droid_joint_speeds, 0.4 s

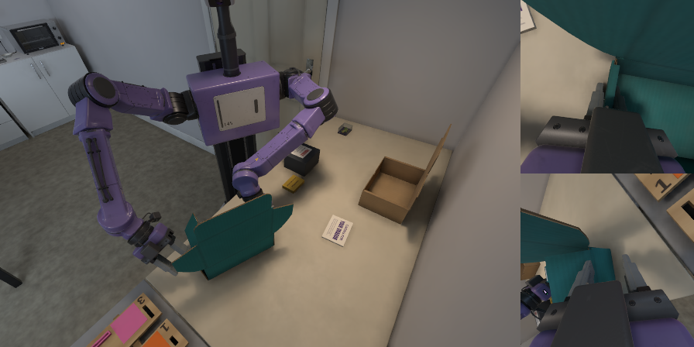R joints 142 37 -5 96 43 -40 -46, 571 -335 87, 43 52 -74, 12 -84 -53, 53. L joints 100 -2 64 83 -80 -85 123, 530 -62 26, 45 13 -88, 15 -99 -7, 16. Torso joints 688. Base. Camera 976 -211 725, -70 22 -68, 35 93 -6

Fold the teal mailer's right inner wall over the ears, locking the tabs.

[0.06, -0.07, 0.03, 0.14, -0.01, 0.19, -0.04, 0.43, 0.00, 0.00, 0.00, 0.00, 0.00, 0.00, 0.00, 0.87, 0.000, 0.000, 0.000, 0.000]
